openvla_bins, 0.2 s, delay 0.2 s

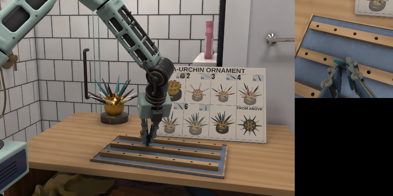R 1 135 1075, -12 74 66, 97 -4 23, 11. Base. Camera 425, 0 -98 -22

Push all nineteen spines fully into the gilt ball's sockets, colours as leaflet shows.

126 99 128 128 128 128 0 128 128 128
